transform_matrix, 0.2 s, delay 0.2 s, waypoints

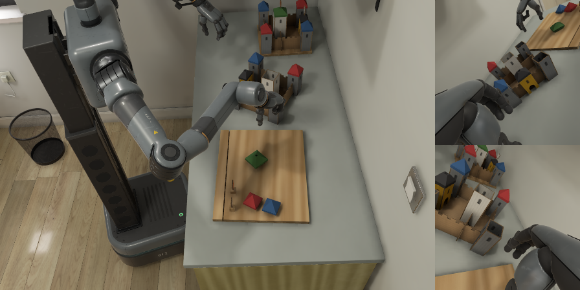R 550 -252 146, 0 0 -100, 89 46 1, 76, tips 17 0 124, 28 93 125, 6 93 125, -13 40 67. L 488 231 192, 1 0 -100, -67 74 -1, 45, tips 17 -16 123, 26 -78 124, 6 -78 124, -15 -78 121. Base. Camera 155 -1202 1232, 13 63 -77, 95 -29 -8
right matrix: -0.458 0.889 0.004 0.550 0.889 0.458 0.005 -0.252 0.003 0.005 -1.000 0.146; gripper: 0.076; thumb: 0.017 0.000 0.124; index: 0.028 0.093 0.125; middle: 0.006 0.093 0.125; ring: -0.013 0.040 0.067
left matrix: -0.744 -0.668 0.006 0.488 -0.668 0.744 -0.002 0.231 -0.003 -0.005 -1.000 0.192; gripper: 0.045; thumb: 0.017 -0.016 0.123; index: 0.026 -0.078 0.124; middle: 0.006 -0.078 0.124; ring: -0.015 -0.078 0.121
base: 0.000 0.000 0.000

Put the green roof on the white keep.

right matrix: -0.453 0.892 -0.002 0.484 0.892 0.453 0.004 -0.324 0.004 0.000 -1.000 0.124; gripper: 0.077
left matrix: -0.738 -0.675 0.003 0.488 -0.675 0.738 0.001 0.231 -0.003 -0.001 -1.000 0.192; gripper: 0.046; ring: -0.016 -0.079 0.121
